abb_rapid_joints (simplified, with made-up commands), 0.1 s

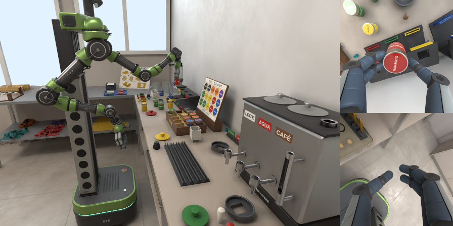R joints -4 -56 130 -3 -49 115, 175 -304 740, 14 -61 -78, -50 -72 48, 12, tips 0 -15 146, 12 14 147, -12 14 147. L joints 6 48 80 -33 -101 -137, 707 350 1050, 0 0 -100, 45 89 0, 40, tips 0 29 145, 12 -29 147, -12 -29 147. Torso joints 577. Base. Camera 202 -1442 1358, 22 92 -34, 97 -23 0
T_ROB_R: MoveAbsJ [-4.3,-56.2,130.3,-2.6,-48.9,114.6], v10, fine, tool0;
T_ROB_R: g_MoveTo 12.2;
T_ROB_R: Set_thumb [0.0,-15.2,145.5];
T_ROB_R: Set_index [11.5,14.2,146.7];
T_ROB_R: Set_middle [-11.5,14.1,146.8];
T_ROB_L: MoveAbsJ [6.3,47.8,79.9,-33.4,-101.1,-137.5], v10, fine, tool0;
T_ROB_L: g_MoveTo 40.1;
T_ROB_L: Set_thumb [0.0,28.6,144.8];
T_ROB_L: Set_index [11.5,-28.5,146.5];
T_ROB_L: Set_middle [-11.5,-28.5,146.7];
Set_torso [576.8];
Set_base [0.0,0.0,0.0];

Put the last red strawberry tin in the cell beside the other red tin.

T_ROB_R: MoveAbsJ [-4.3,-56.3,130.3,-2.6,-48.8,114.6], v10, fine, tool0;
T_ROB_R: g_MoveTo 11.9;
T_ROB_R: Set_thumb [0.0,-14.7,145.0];
T_ROB_R: Set_index [11.5,13.5,146.6];
T_ROB_R: Set_middle [-11.5,14.0,146.9];
T_ROB_L: MoveAbsJ [-1.7,48.3,78.8,-35.3,-102.5,-134.5], v400, fine, tool0;
T_ROB_L: g_MoveTo 25.1;
T_ROB_L: Set_thumb [0.0,14.8,141.5];
T_ROB_L: Set_index [11.5,-16.8,144.0];
T_ROB_L: Set_middle [-11.5,-16.8,144.2];
Set_base [0.0,0.1,0.0];
